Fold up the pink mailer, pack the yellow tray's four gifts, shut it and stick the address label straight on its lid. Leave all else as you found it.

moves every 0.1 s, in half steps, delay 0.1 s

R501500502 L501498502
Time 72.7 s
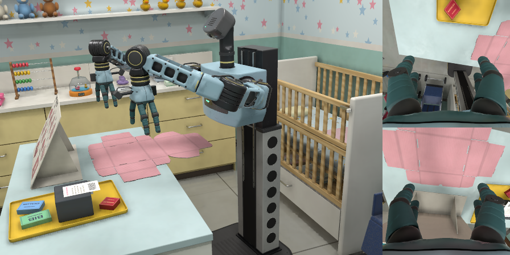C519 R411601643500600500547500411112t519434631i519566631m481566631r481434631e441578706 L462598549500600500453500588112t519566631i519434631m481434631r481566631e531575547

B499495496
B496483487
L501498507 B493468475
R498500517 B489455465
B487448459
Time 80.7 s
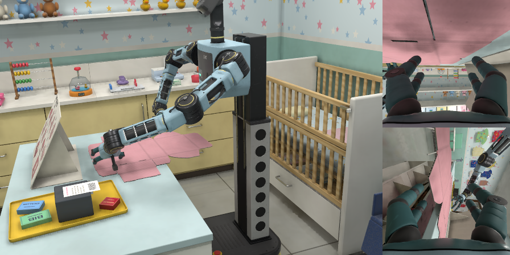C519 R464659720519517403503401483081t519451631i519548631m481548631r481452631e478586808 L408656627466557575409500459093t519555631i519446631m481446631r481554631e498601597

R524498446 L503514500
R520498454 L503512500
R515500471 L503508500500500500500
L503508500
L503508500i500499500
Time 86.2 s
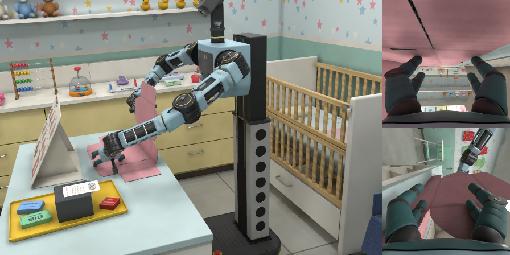C519 R442636700536507407503400494081t519451631i519548631m481549631r481451631e466590798 L408659627467556576409501459090t518554631i519448631m481448632r481552631e496601601

R495496572
R494496578
R494496578
R494496578
R495496572
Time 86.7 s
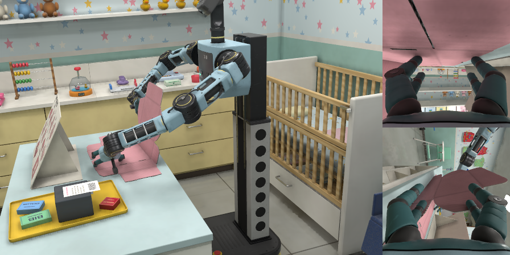C519 R441635715536507407503400493081t519451631i519548631m481549631r481451631e471586803 L408659627467556576409501459090t518554631i519448631m481448632r481552631e496601601

R495496562
R497496545
R500498526
hold
hold
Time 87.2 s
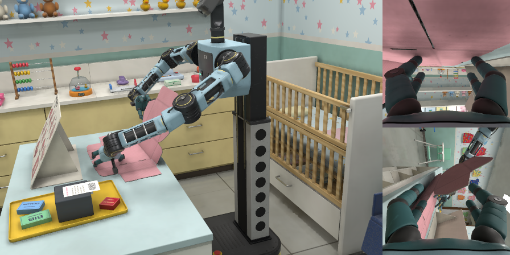C519 R441634724536507407503400494081t519451631i519548631m481549631r481451631e473584805 L408659627467556576409501459090t518554631i519448631m481448632r481552631e496601601

hold
hold
R503490500505496514500 L503496500
R504480502511490527500 L503482500
R505468504519484544500 L506466501
R508460504522480554500 L509450498t500501500i500498500m500498499r500502500
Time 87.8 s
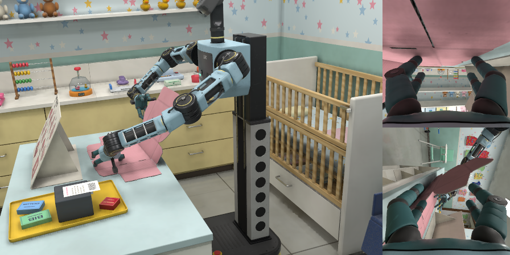C519 R441632724539516409514402489081t519451631i519548631m481549631r481451631e475581807 L407657627466557575409501459090t518554631i519448631m481448632r481552631e498601598

R512456506524478560500 L519444492499498498500
R511454507525476562500 L529446485498496497500
R509456505526476563500 L542452480498492494500m500499500
R509456505526476563500 L552460475497490492500
R511456504525476562500 L560464473495490491500
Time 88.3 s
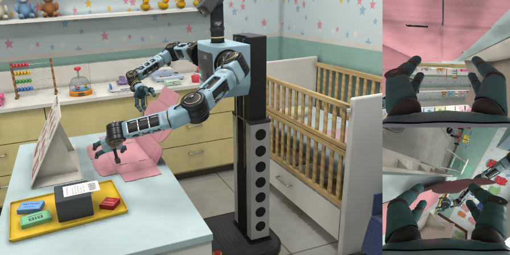C519 R442625726540544420551417479081t519451631i519548631m481549631r481451631e479575810 L412648625465559573410502456092t518555631i519446631m481446631r481554632e504598589

R511456504525474562500 L562466472495490491500
R511454504525470559500 L564466471496490488500
R511456504527466555500 L564468471496490488500
R509456505529462551500 L562468472496490488500
R509456505531458547500 L562468472494490489500
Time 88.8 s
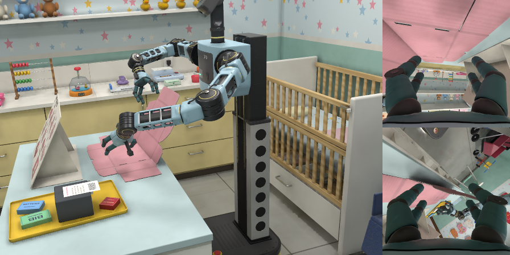C519 R444616727529574440586452482081t519451631i519548631m481549631r481451631e484571813 L425641619464564567415506448092t518555631i519446631m481445631r481554632e520591576

R509456505533456543500 L562466472494490489500
R511458504533454540500 L561466471494490489500
R511458504535452536500 L561468471495490491500
R512458503535450536500e447492470 L561468471495490491500e536482485
R511458504535450536500 L561468471496490488500e553468484
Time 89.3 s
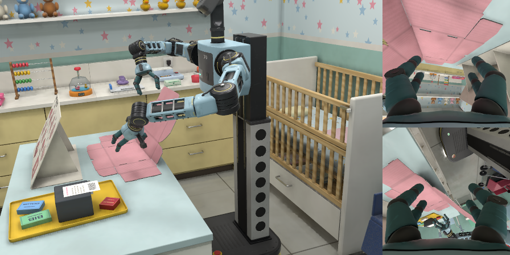C519 R446608729520592468598480504081t519451631i519548631m481549631r481451631e476570809 L437634613463570562420509441092t518555631i519446631m481445631r481554632e532585571

R512458503535450536500 L562466472496490488500
R516458495537450535500 L564468471494490489500
R524456479536452533500 L562466472494490489500
R537454441528462526500 L561468471494490489500
R551452402519474518500 L561468471494488489500
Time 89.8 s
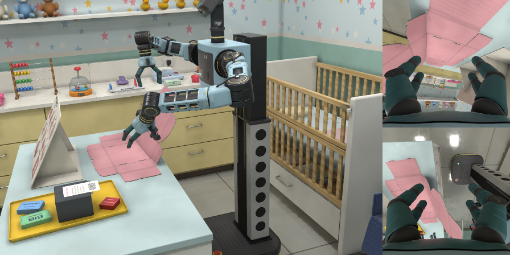C519 R448601728506600494595497531081t519451631i519548631m481549631r481451631e467568803 L447629607464574556425512435092t518555631i519446631m481445631r481554632e542579569

R560454372e399456363 L561468471494488489500
R566458357e415438351 L561468471494490489500
R568466353e434434346 L559466472496490488500
R570474352 L560466473496490488500
R572484351 L560466473494490489500
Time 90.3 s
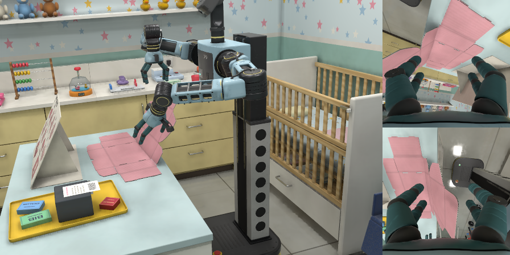C519 R459592702499600501592500539081t519451631i519548631m481549631r481451631e449559777 L459623601465579550431515429092t518555631i519446631m481445631r481554632e554574568

R570496355 L560466473494490489500
R560524378 L560466473494490489500
R543554408 L560466473494490489500
R525582448 L560468473494490489500
R513596477 L558468477494490489500
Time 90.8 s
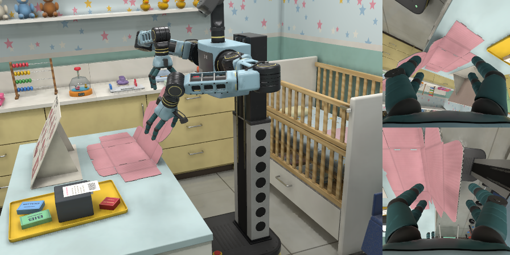C519 R470596676500600502592500539081t519451631i519548631m481549631r481451631e444553748 L471616595467583544438516423092t518555631i519446631m481445631r481554632e565569570

R505594496 L551470478495490491500
R501580502 L543474484495492491500
R501554502 L529484488
R501528502
hold
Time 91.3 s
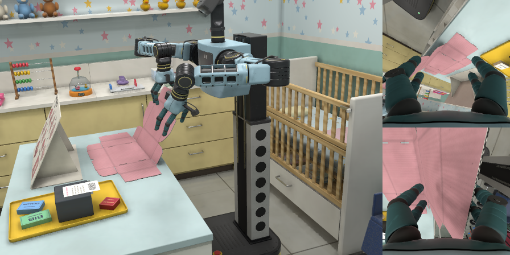C519 R471612675500600501592500539081t519451631i519548631m481549631r481451631e442560745 L480611590469586540444517419092t518555631i519446631m481445631r481554632e573565574

hold
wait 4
R501500504 L501498504
hold
hold
hold
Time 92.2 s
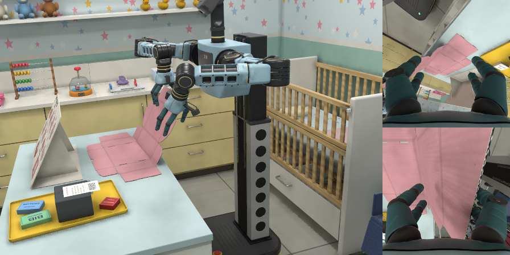C519 R471612675500600500592500539081t519451631i519548631m481549631r481451631e442561746 L480611590469586540444517419092t518555631i519446631m481445631r481554632e573565574

hold
Rt500504500i500495500m500494500r500505500
hold
Rt500504500i500495500r500505500
Rt500504500i500495500m500495500r500505500
Rt500504500i500495500m500495500r500505500
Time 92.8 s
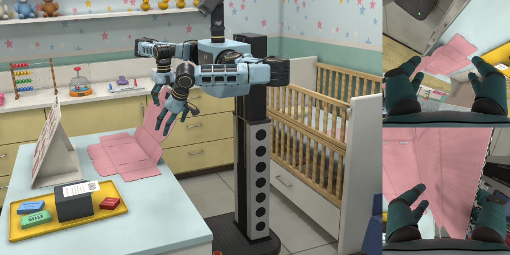C519 R471612675500600500592500539072t519455631i519544631m481544631r481456631e442561746 L480611590469586540444517419092t518555631i519446631m481445631r481554632e573565574

Rt500504500i500495500m500495500r500505500
Rt500504500i500495500m500495500r500505500
Rt500505500i500495500m500495500r500505500
Rt500505500i500495500m500495500r500505500
Rt500505500i500495500m500495500r500505500
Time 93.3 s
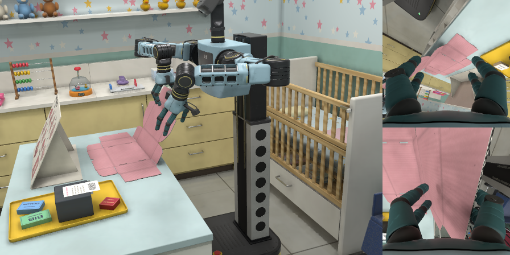C519 R471612675500600500592500539060t519461631i519537631m481537631r481462631e442561746 L480611590469586540444517419092t518555631i519446631m481445631r481554632e573565574

Rt500505500i500495500m500495500r500505500
Rt500505500i500495500m500495500r500505500
Rt500505500i500495500m500495500r500505500
Rt500505500i500495500m500495500r500505500
Rt500505500i500495500m500495500r500505500
